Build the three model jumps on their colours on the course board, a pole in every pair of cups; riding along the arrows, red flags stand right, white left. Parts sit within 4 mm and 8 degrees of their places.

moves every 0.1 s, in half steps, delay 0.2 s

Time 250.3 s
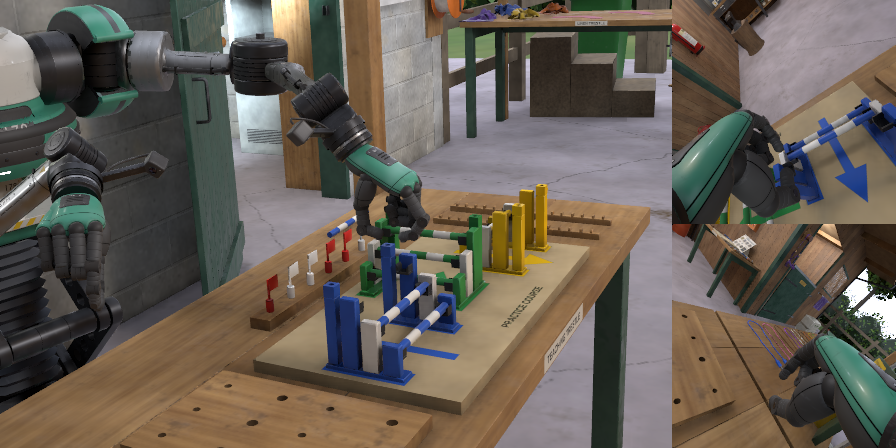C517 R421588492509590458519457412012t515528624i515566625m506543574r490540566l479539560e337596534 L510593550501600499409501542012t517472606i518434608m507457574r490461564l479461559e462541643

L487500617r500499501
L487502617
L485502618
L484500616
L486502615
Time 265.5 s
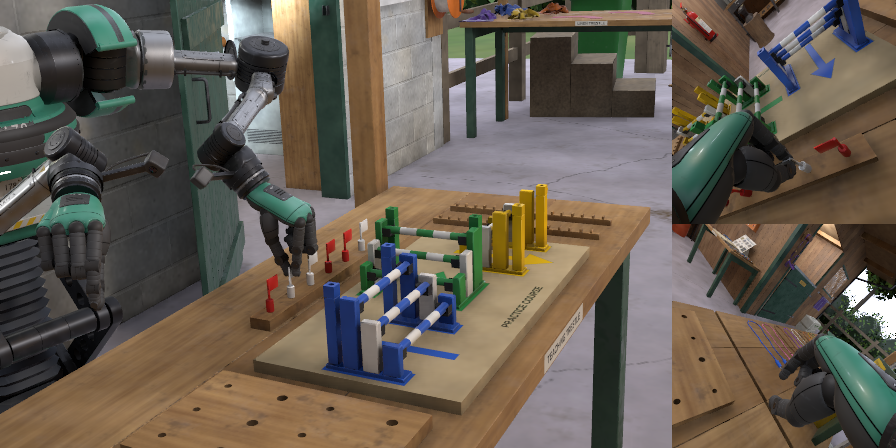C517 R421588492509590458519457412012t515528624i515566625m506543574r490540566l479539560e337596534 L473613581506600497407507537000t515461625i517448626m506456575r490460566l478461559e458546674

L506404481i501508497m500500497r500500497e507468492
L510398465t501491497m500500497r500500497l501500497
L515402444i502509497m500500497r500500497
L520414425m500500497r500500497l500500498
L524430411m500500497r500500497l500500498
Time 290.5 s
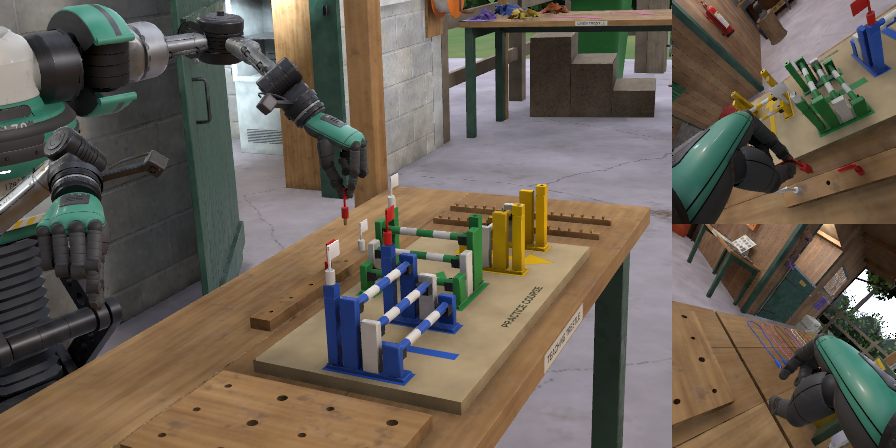C517 R421588492509590458519457412012t515528624i515566625m506543574r490540566l479539560e337596534 L497590619507600497406507534000t515460624i517448625m506457569r490460561l479461555e436536707

L552414462
L564428454m500500497r500499498l500499498
L571440447500502500500
L578456443m500499498r499499498l500499498e557492425
L583468439502502499500e552488416
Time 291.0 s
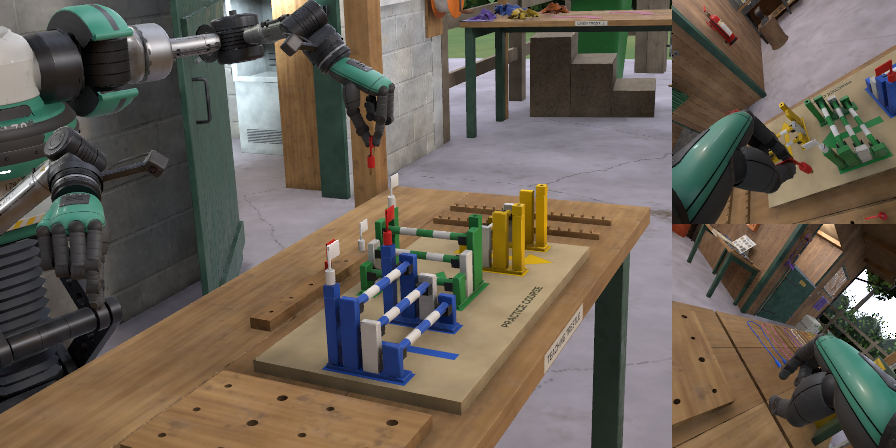C517 R421588492509590458519457412012t515528624i515566625m506543574r490540566l479539560e337596534 L514567607505600497407506536000t515460624i517448625m506456565r490459557l479459552e448535694

L586478437e546486413
L586492437t501492497m500499499r500498499e540494407
L587506438499500498500e533498407
L584526440
L571546452
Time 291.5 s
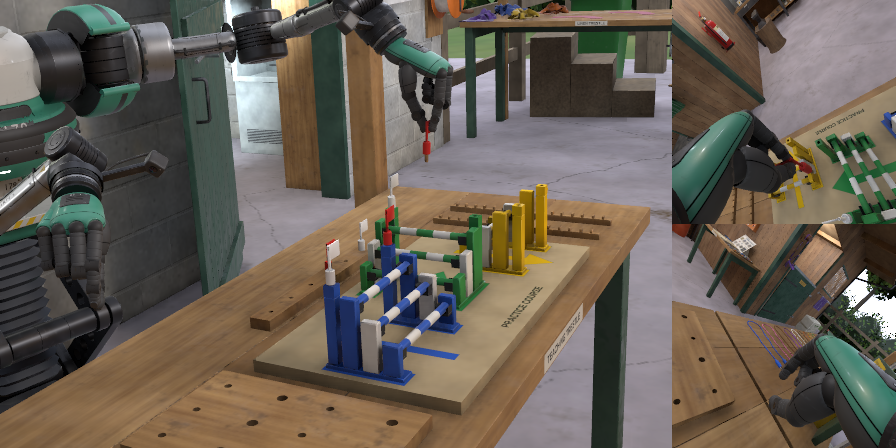C517 R421588492509590458519457412012t515528624i515566625m506543574r490540566l479539560e337596534 L536565590504600497407505537000t515460624i517448625m506455563r490457556l478459551e460533670

L550564466
L527568483
L511554496
L503534501
hold
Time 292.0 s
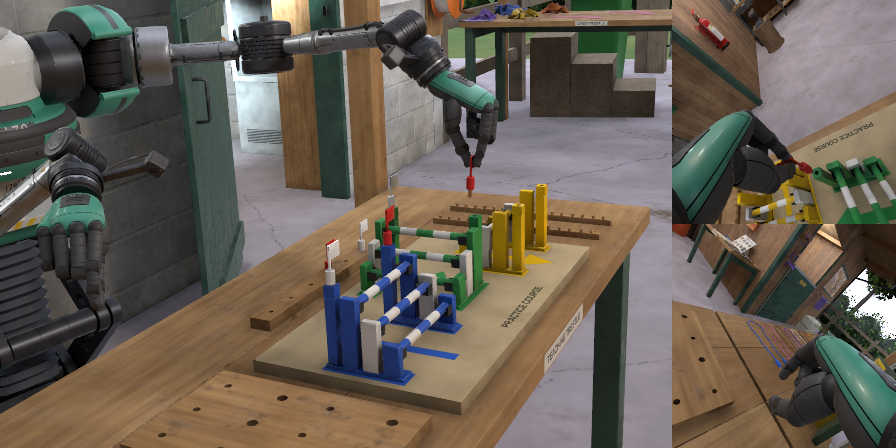C517 R421588492509590458519457412012t515528624i515566625m506543574r490540566l479539560e338597534 L545579583505600498407506537000t515460624i517448625m506455563r490457555l478459551e463537656

hold
L501500502500502500500
hold
L500500500500500500500
L500504500501500497500
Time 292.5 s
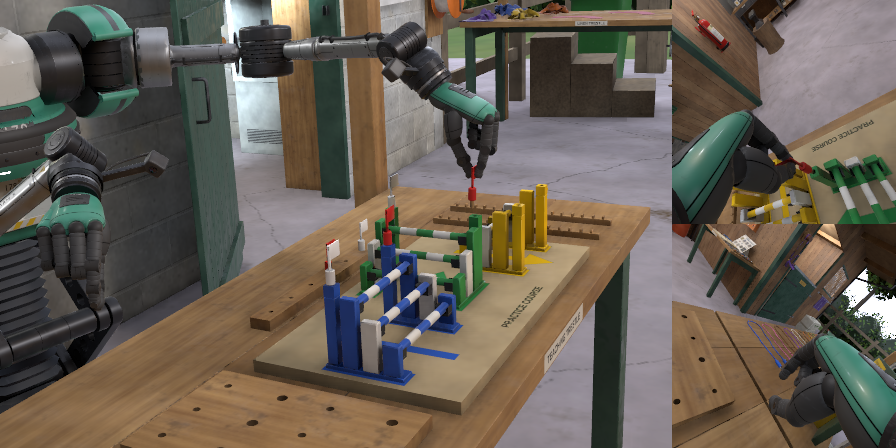C517 R421588492509590458519457412012t515528624i515566625m506543574r490540566l479539560e337597534 L546580584505600497408506538000t515460624i517448625m506455563r490457555l478459551e463538657

L498510501499500494500
L498512501498500492500
L500508500
L501506502
L503506501
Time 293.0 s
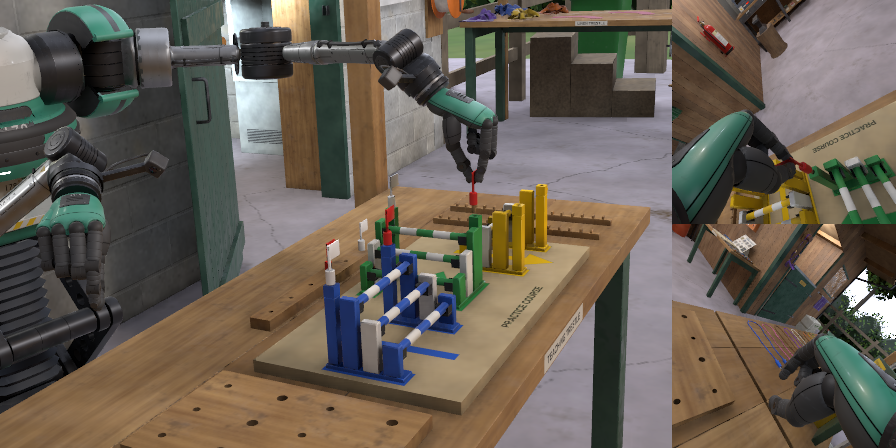C517 R421588492509590458519457412012t515528624i515566625m506543574r490540566l479539560e337597534 L546582584510599497408510538000t515460624i517448625m506455563r490457555l478459551e462539659

L503506501
hold
L501504502
L498508501
L498512501
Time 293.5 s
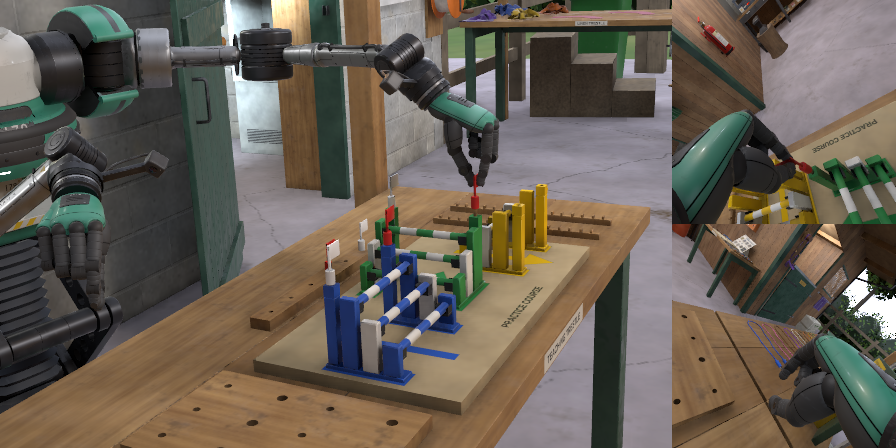C517 R421588492509590458519457412012t515528624i515566625m506543574r490540566l479539560e337597534 L546583584510599497408510538000t515460624i517448625m506455563r490457555l478459551e462540658

L500512500
L500510500
hold
hold
hold
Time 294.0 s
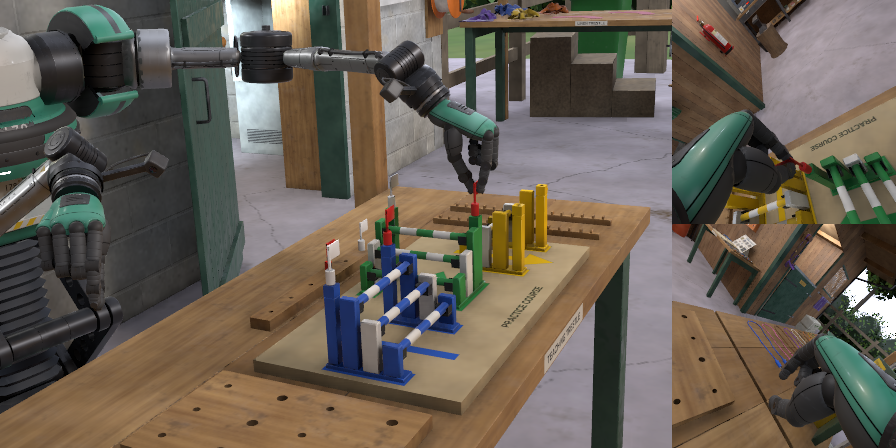C517 R421588492509590458519457412012t515528624i515566625m506543574r490540566l479539560e337597534 L546586584510599497408510538000t515460624i517448625m506455563r490457555l478459551e462541658

L500500500t501496499i501504499
Lt500499500i500501500
Lt500501500i500499500
Lt500502500i500499500
L500498500t500502500i500498500
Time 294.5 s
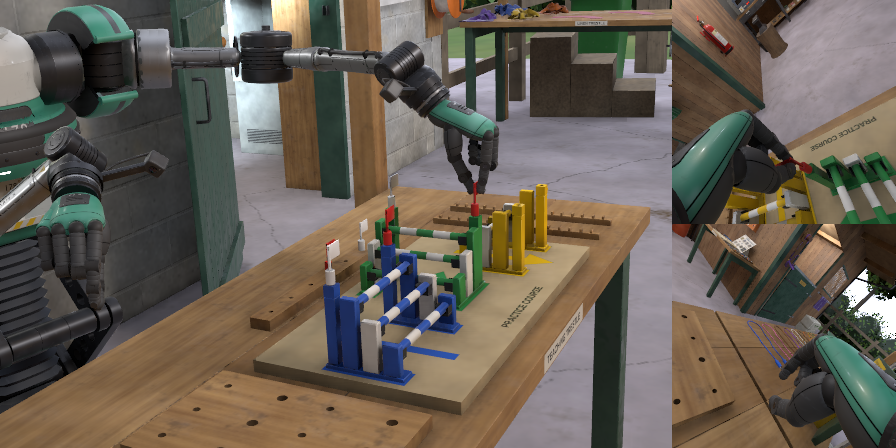C517 R421588492509590458519457412012t515528624i515566625m506543574r490540566l479539560e337597534 L546586584510599497408510538000t515462624i517447626m506455563r490457555l478459551e462541658

L500494500t500499500i500501500
L500480500t500504500i499495500m500500501
L496466502t500507500i498491499m500499503r500501502l501502503e501482502
L490454510m500501506r500502506l500502505
L479450525i499494500m500504506r500502504l500501504
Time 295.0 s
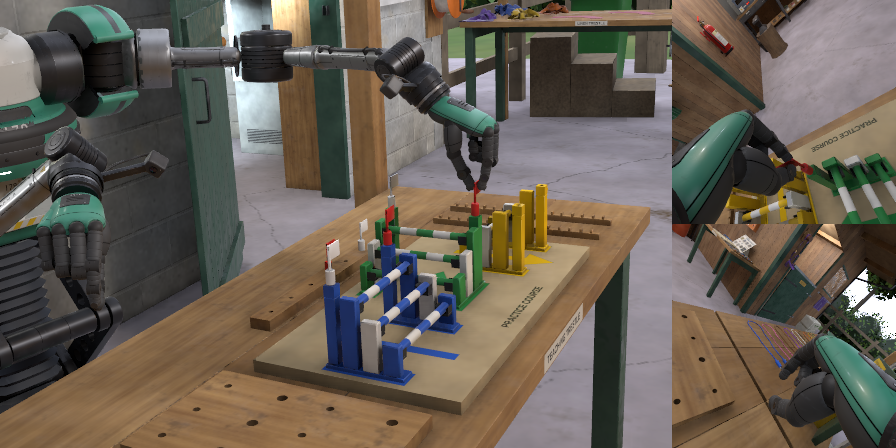C517 R421588492509590458519457412012t515528624i515566625m506543574r490540566l479539560e337596534 L546583584510599497408510538002t515466624i516443625m506454564r490457556l478459551e462539659

L458464548501500502500m500503505r500502506l500500502
L440480569m500500505r500501505l501500502
L430492580
L426498582499500503500m500500502r500500502l500500502
L426506582500500504500m500500501l500500502
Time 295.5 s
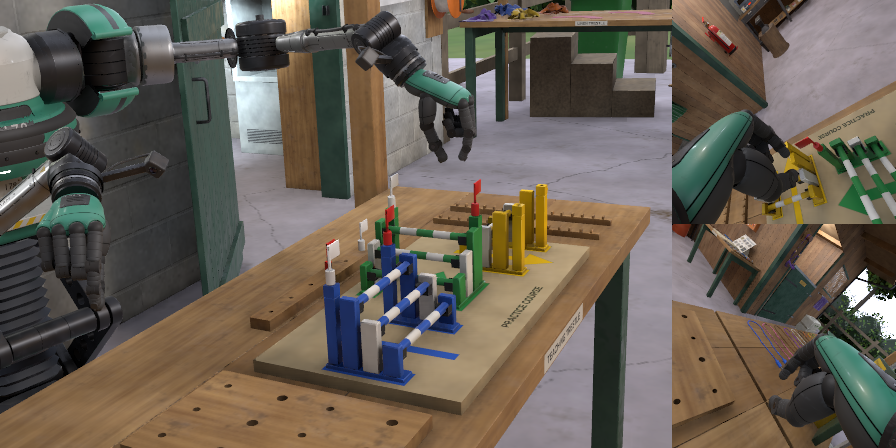C517 R421588492509590458519457412012t515528624i515566625m506543574r490540566l479539560e337596534 L532575599510599497408510538008t515469624i515437625m506457573r490460565l479461557e458537677

L428512581r500500501
L428520581502500504500l500500502
L430528580
L434540575500502504500
L439554568l501500500e436500558
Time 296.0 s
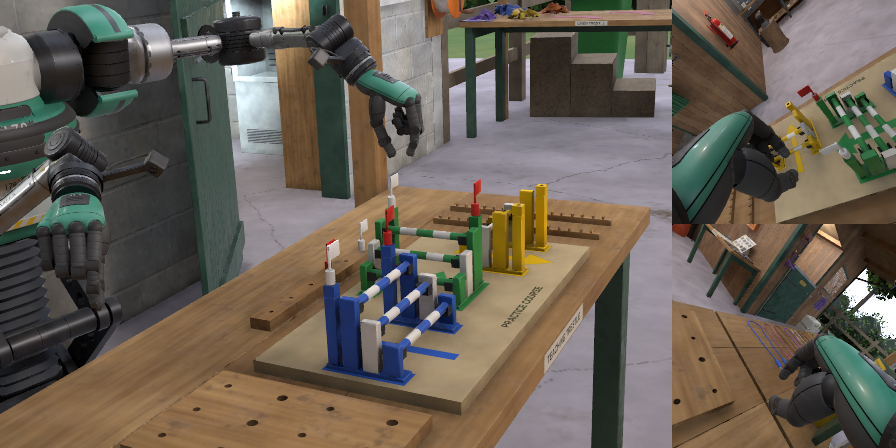C517 R421588492509590458519457412012t515528624i515566625m506543574r490540566l479539560e337596534 L514580621508600497408509537008t515469624i515437625m506457574r490460566l478461560e443536701

L448572558500500504500
L457582546
L470586533
L481580520
L491562509501500502500
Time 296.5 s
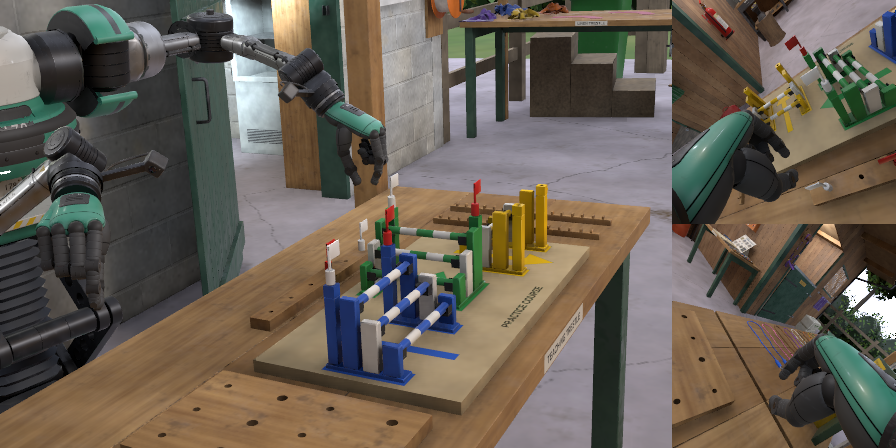C517 R421588492509590458519457412012t515528624i515566625m506543574r490540566l479539560e337596534 L503597633506600497408507538008t515469624i515437625m506457574r490460566l479461559e429535712

L497544504
L498522501
hold
hold
hold
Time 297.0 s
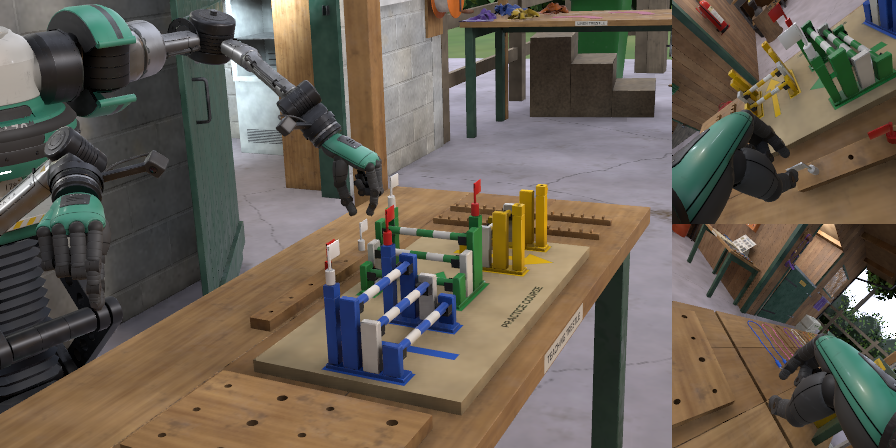C517 R421588492509590458519457412012t515528624i515566625m506543574r490540566l479539560e337596534 L501608634505600497408506538008t515470624i515437625m506457574r490460566l479461559e430535712

L501510497
L503520496499502498500
L502526499
L500526500t500498500i500502500
L500522500i500503499
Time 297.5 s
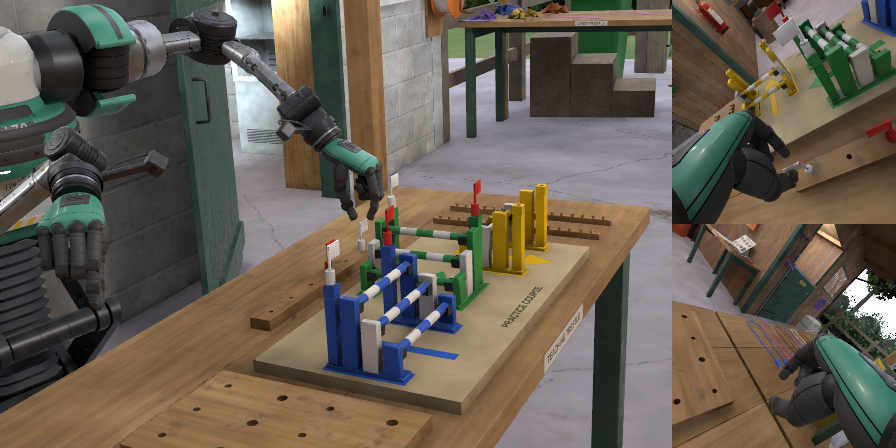C517 R421588492509590458519457412012t515528624i515566625m506543574r490540566l479539560e337596534 L502612634506600497408507539007t515469624i515437625m506457574r490460566l479461559e431535711

L500516500t501494498i501507498m500500498r500500497l500500498
L500508500t500497500i500504500m500500501r499500500l500501500
Lt500498501i500501501m500500501r500500501l500500501
Li500501501
Lt500497500i501504500
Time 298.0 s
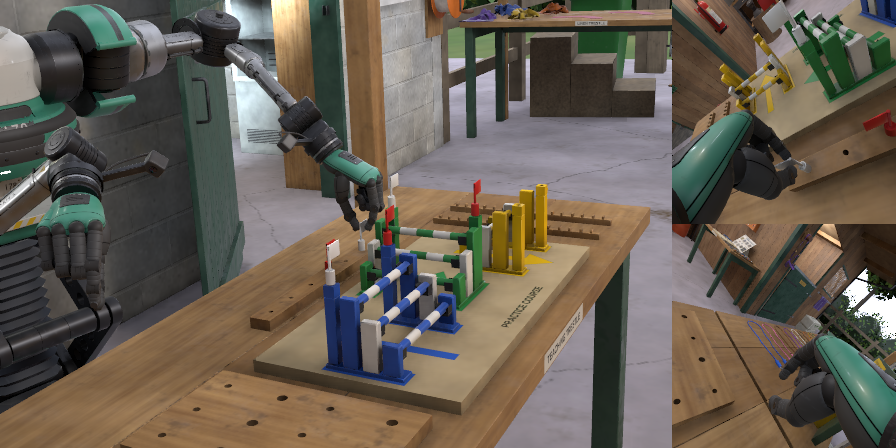C517 R421588492509590458519457412012t515528624i515566625m506543574r490540566l479539560e337596534 L502615634506600497408507539001t515465624i516442625m506457574r490460566l479461559e432536710

Lt500495500
Lt500495500i501504500
Lt500495500i500504500
L500496500t500498500i500503500
L500480500t500495498i500504498m500500499r500500499l500500499
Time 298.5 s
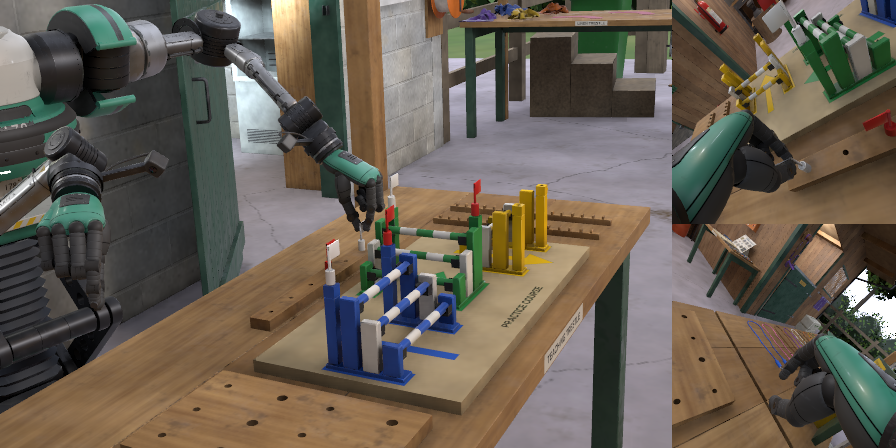C517 R421588492509590458519457412012t515528624i515566625m506543574r490540566l479539560e337596534 L502615634506600497408507539000t515461625i517446626m506457574r490460566l479461560e432536710

L500460500t501491496i501507496m500500497r500500497l500500497
L501432497i501507497l501500497e482502512
L504410495i502508497m500500497r500500497
L509396488m500500497r500500497l501499498
L516390480m500500497r500500497l500500498
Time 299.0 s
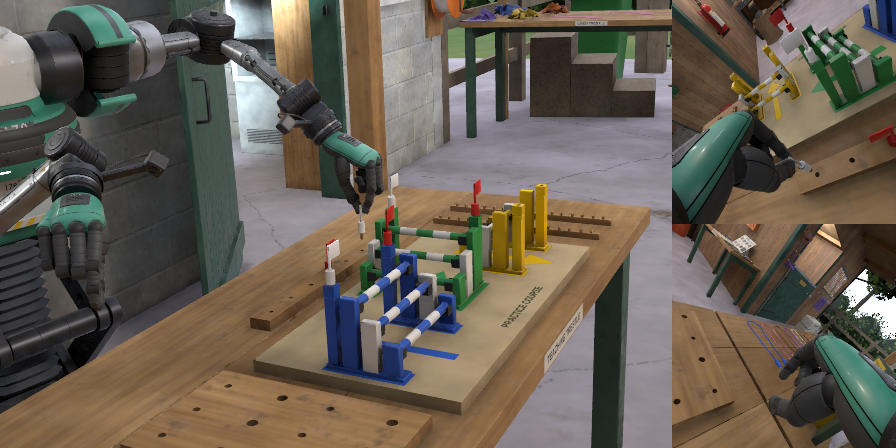C517 R421588492509590458519457412012t515528624i515566625m506543574r490540566l479539560e337597534 L503599633506600497408507538000t515459624i517447625m506457571r490460563l479461557e429535712

L527390469m500500497r500500497l500500498
L535396460m500500497r500500497l500500498
L546408447
L555418438i500508497m500500497r500499498l500499498
L562432430
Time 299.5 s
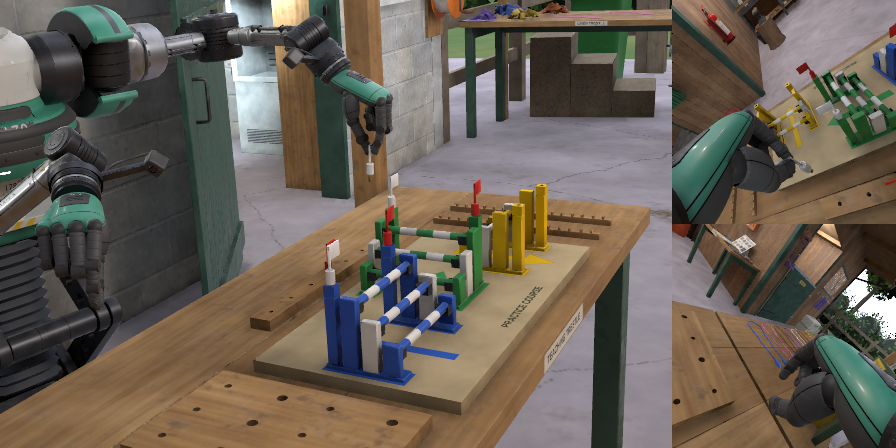C517 R421588492509590458519457412012t515528624i515566625m506543574r490540566l479539560e338597534 L510574624506600497408507538000t515459624i518447625m506457566r490460559l479460554e438535706

L567444422
L571458418502498499500t501492498m500499498r499499499l500499499e567490406
L575470416
L576478415
L576490415r500499499l500500499
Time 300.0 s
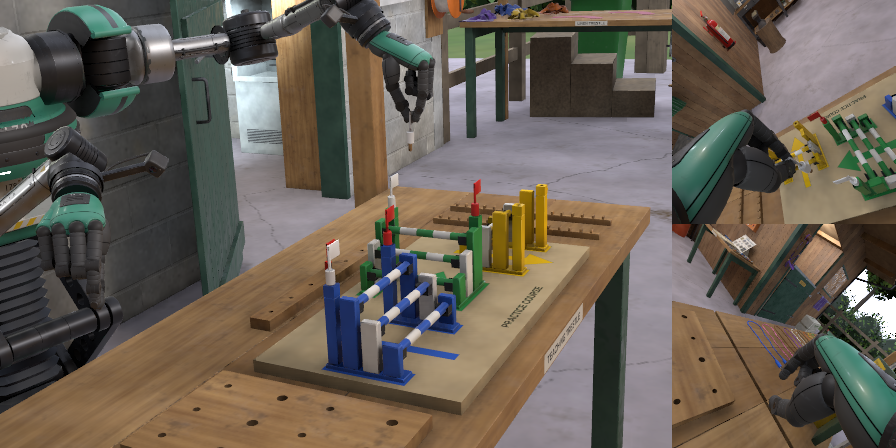C517 R421588492509590458519457412012t515528624i515566625m506543574r490540566l479539560e337596534 L530559601505600498408505538000t515459624i516447625m506455563r490459557l478458552e456534682

L574500418499500498500
L565512428
L545524450
L525528475
L512520493
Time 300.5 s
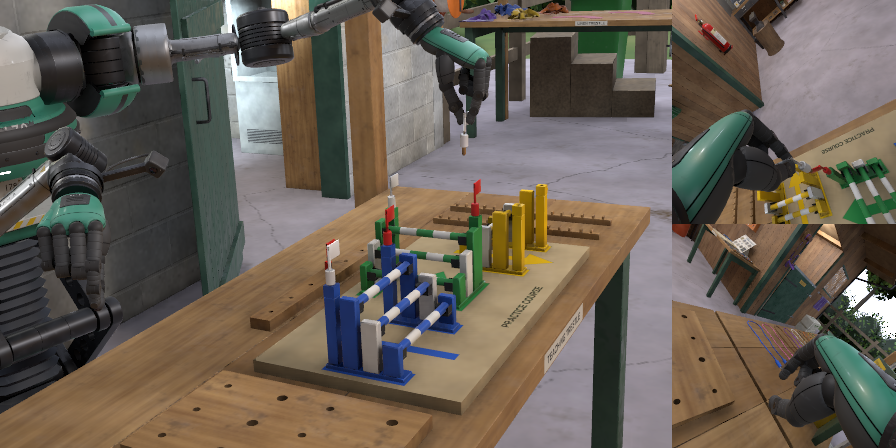C517 R421588492509590458519457412012t515528624i515566625m506543574r490540566l479539560e337596534 L545562583504600498408505538000t515459624i516447625m506455563r490458556l478458551e463533654

hold
hold
hold
B500501500
B500506500
B500515500
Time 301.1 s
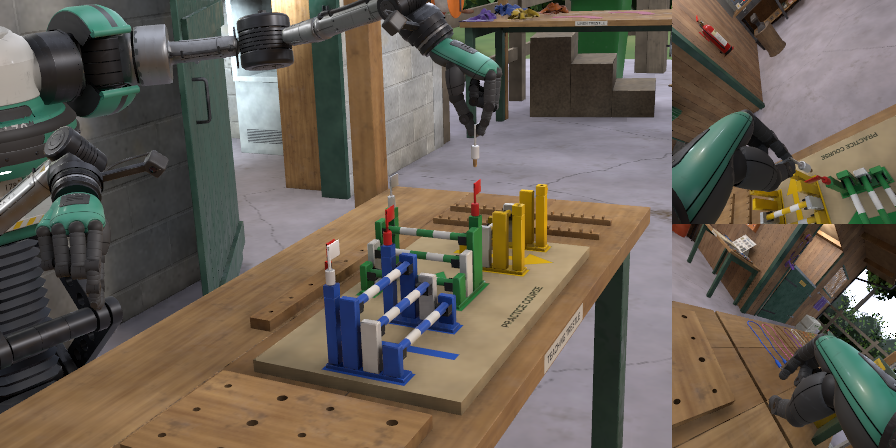C517 R421588492509590458519457412012t515528624i515566625m506543574r490540566l479539560e338596534 L546563583505600497408506538000t515459624i516447625m506455563r490458556l478458551e463533653

B499526500
B498537500
B498545500
B498550500
B497552500
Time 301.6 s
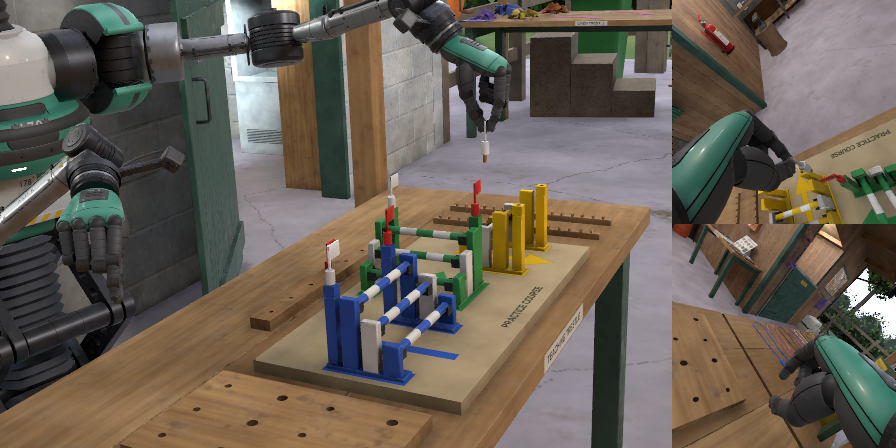C517 R431588503509591459519457411012t515528624i515566625m506543574r490540566l479539560e347596546 L556563594505600498408506538000t515459624i516447625m506455563r490458556l478458551e473534664

B497552499
B498550499
B498545500
B498539500
B498530500
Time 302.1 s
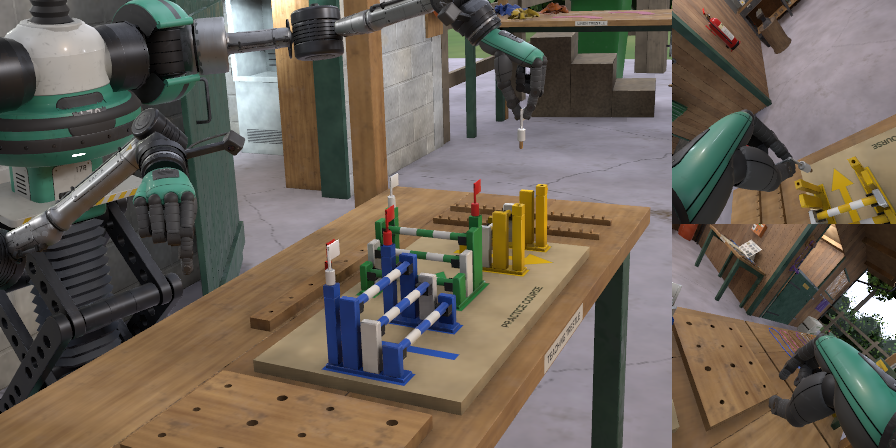C517 R449588524509590458519457412012t515528624i515566625m506543574r490540566l479539560e365596566 L574564615505600497408506538000t515459624i516447625m506455563r490458556l478458551e490533685

B499520500
hold
hold
hold
hold
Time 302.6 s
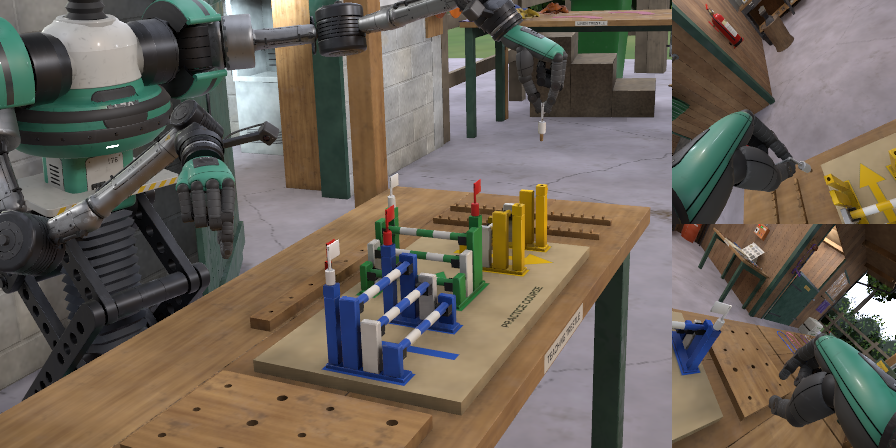C517 R455587531509590458519457412012t515528624i515566625m506543574r490540566l479539560e370596573 L580564622505600497408506538000t515459624i516447625m506455563r490458556l478458551e496534692

hold
hold
hold
hold
hold
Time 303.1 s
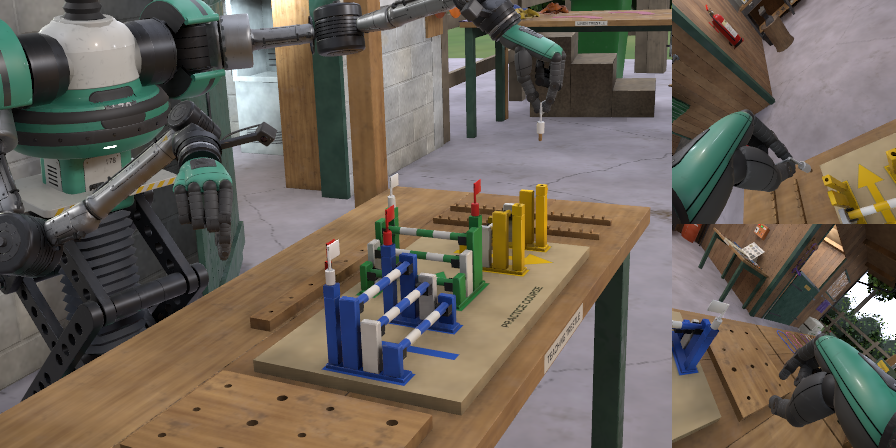C517 R454588531509590458519457412012t515528624i515566625m506543574r490540566l479539560e370596573 L579564622505600497408506538000t515459624i516447625m506455563r490458556l478458551e496534692

hold
hold
L503516505
L504536507
L504558507
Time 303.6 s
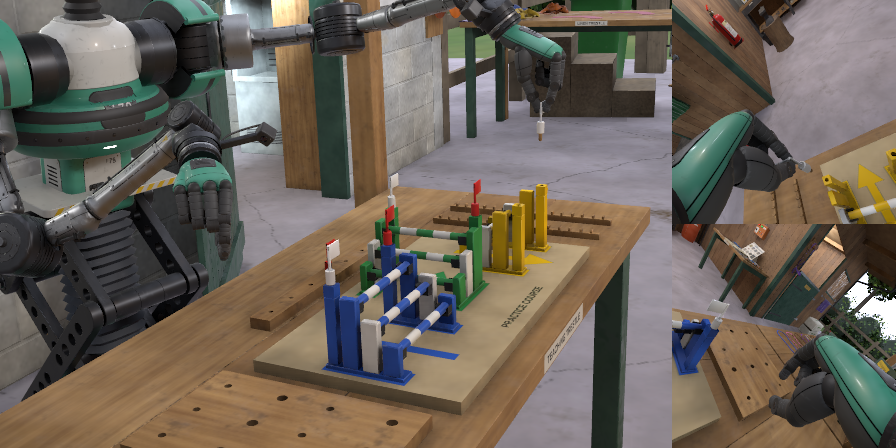C517 R454588531509590458519457412012t515528624i515566625m506543574r490540566l479539560e370596573 L579565622505600497408506538000t515459624i516447625m506455563r490458556l478458551e496534692

L502568504
L501562502
L501544502
L500522500
hold
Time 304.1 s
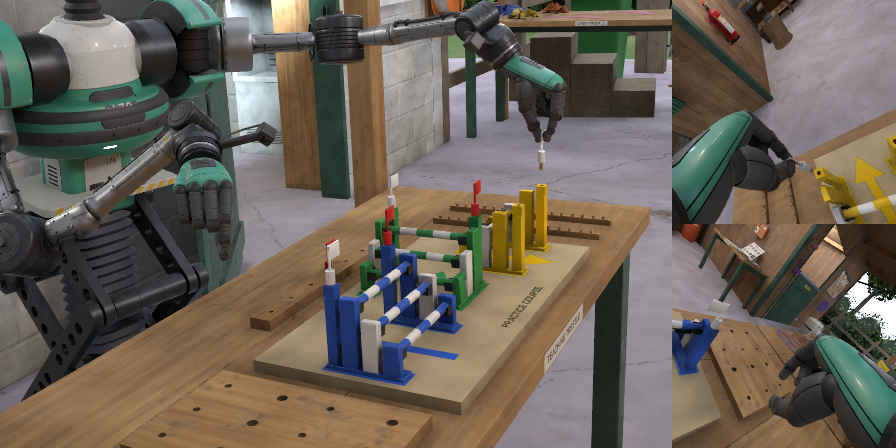C517 R454588531509590458519457412012t515528624i515566625m506543574r490540566l479539560e370596573 L580580623505600498408506538000t515459624i516447625m506455563r490458556l478458551e496540694

hold
hold
L495504498496500497500
L492508498
L496510500
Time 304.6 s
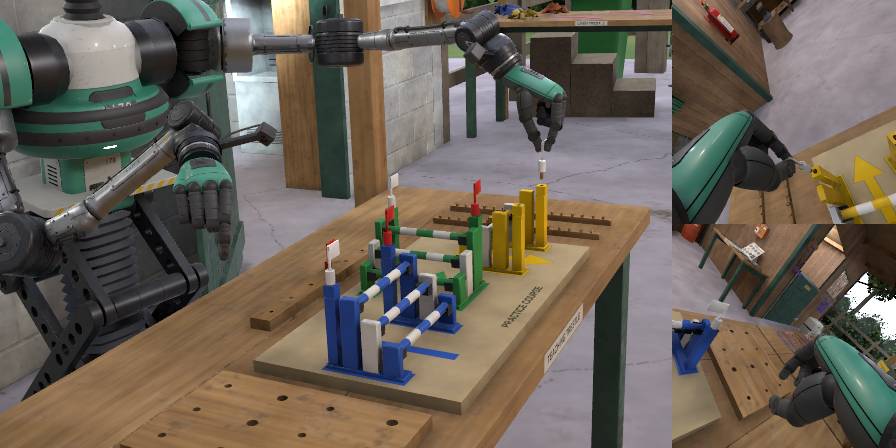C517 R454588531509590458519457412012t515528624i515566625m506543574r490540566l479539560e370596573 L579581622506600496408507538000t515459624i516447625m506455563r490458556l478458551e496540695

L500506500499500498500
L503506501
L503504501
L501504502
L500504500
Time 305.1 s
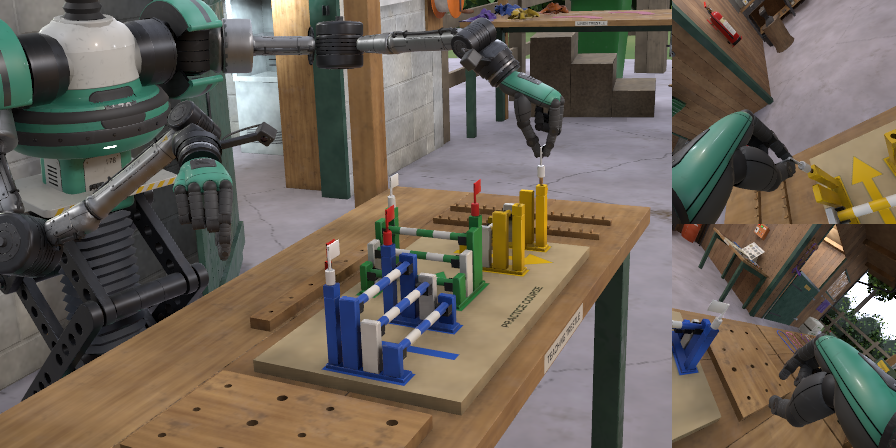C517 R454588531509590458519457412012t515528624i515566625m506543574r490540566l479539560e370596573 L580583622507600496408508538000t515459624i516447625m506455563r490458556l478458551e495541696

L500506500
L499510498
L498512501
L498512501
L500506500
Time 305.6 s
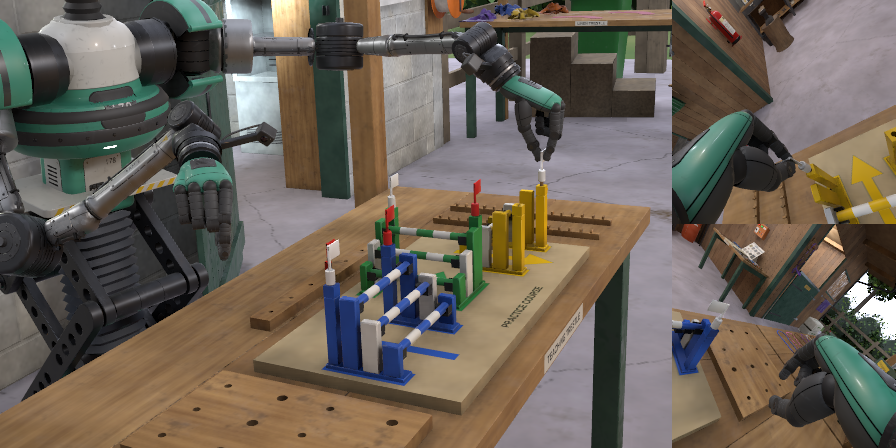C517 R454588531509590458519457412012t515528624i515566625m506543574r490540566l479539560e370596573 L580585622507600496408508538000t515459624i516447625m506455563r490458556l478458551e495542696

hold
hold
hold
L500500500t500496499i501504499
Lt500499500i500501500
Lt500501500i500499500
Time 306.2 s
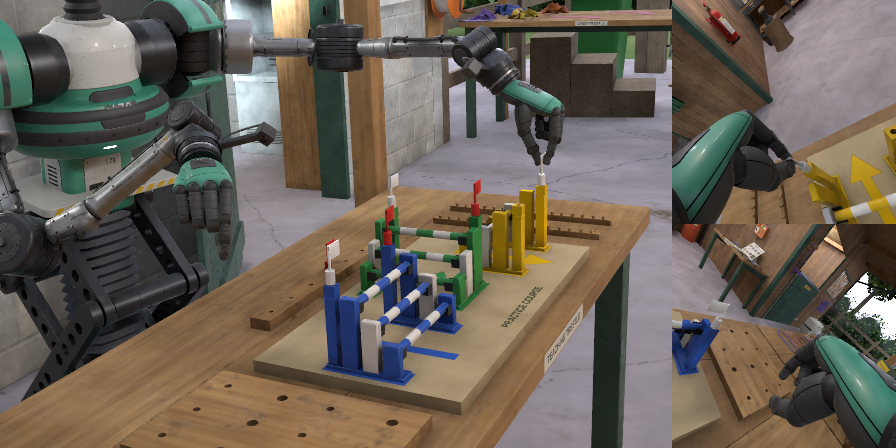C517 R454588531509590458519457412012t515528624i515566625m506543574r490540566l479539560e370596573 L580586622507600496408508538000t515459624i516447625m506455563r490458556l478458551e495543696

Lt500502500i500499500
L498498501t501502500i500498500
L498494501t500499500i500501500
L500480500t500505500i499496500m500500501
L497464499t500508500i499493500m500502504r500502503l500501501
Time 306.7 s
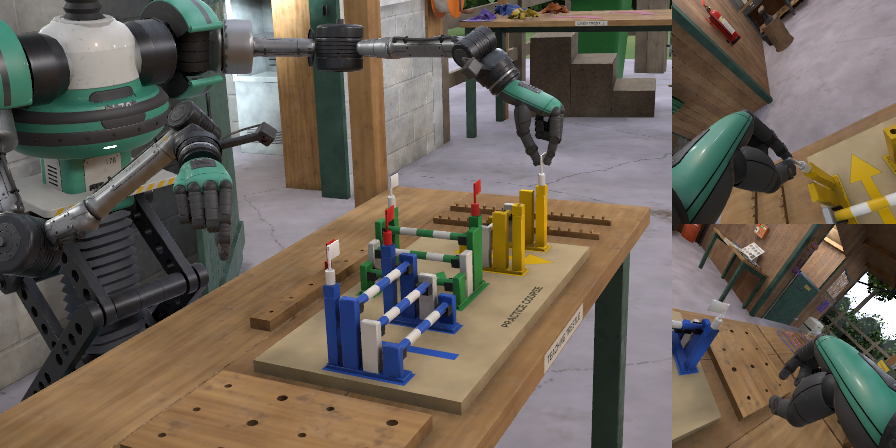C517 R454588531509590458519457412012t515528624i515566625m506543574r490540566l479539560e370596573 L580586622507600496408508538000t515461625i516445625m506455563r490458556l478458551e495543696

L485452497i499492500m500501507r500502506l501502505e500478509
L466452496m500500505r500501505l501501504
L433464491m500500502r500500503l500501503
L405482486m500500502r500500502l501502503
L393492484501500502500m500500502r500500502
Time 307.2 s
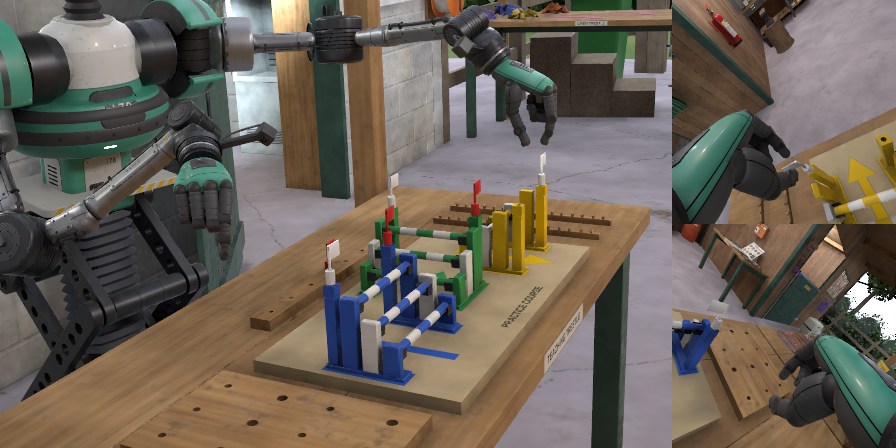C517 R454588531509590458519457412012t515528624i515566625m506543574r490540566l479539560e370596573 L572576621508600495408509538007t515469624i515437625m507456569r490460562l478460555e495539700

L390498483m500500502r500500502l501500502
L387500482m500500502r500500502
L388502484m500500502r500500502l500499501
L390502483502500504500m500500502l500500501e497494511
L389502481m499500502l500500501e499492503
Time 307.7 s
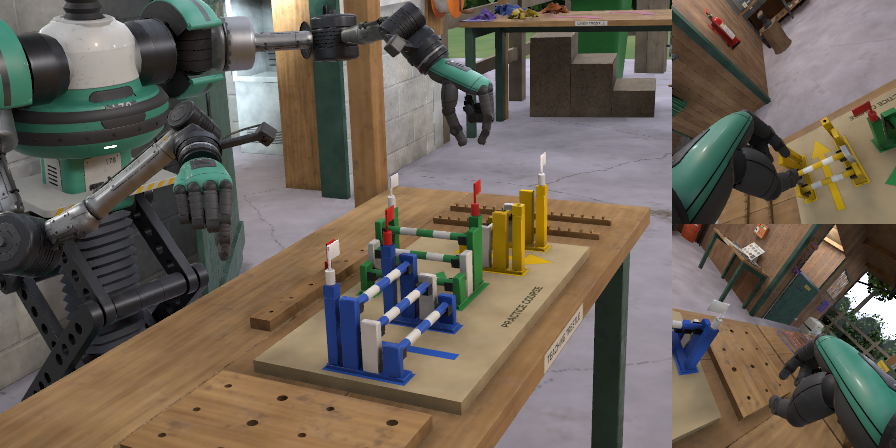C517 R454588531509590458519457411012t515528624i515566625m506543574r490540566l479539560e370596573 L541575616508600495408509538007t515469624i515437625m507457573r490460565l479461558e493539710

L390504483
L390510483
L392520482
L394528481
L399542482
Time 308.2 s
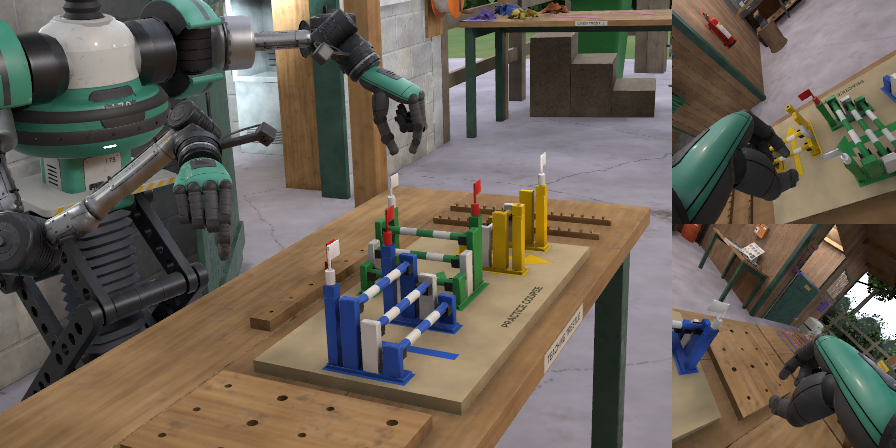C517 R454588531509590458519457412012t515528624i515566625m506543574r490540566l479539560e370596573 L515577612507600496408509537007t515469625i515437625m506457574r490460566l479461559e493539709

L407552485504500503500e508514461
L418570488
L434580488
L454586491
L472582495
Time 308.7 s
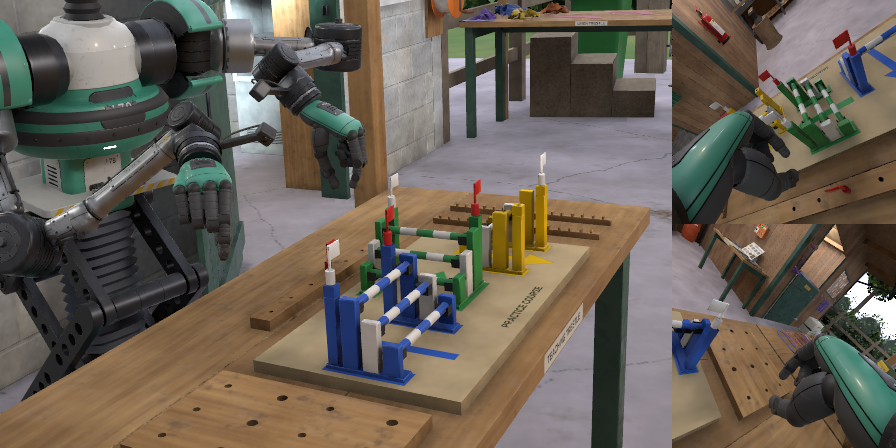C517 R454588531509590458519457412012t515528624i515566625m506543574r490540566l479539560e370597573 L492592608507600497408507537007t515469625i515437625m506457574r490460566l479461559e495545700

L486566499
L494546501e498512496
L497522499
L500506500
L500500500
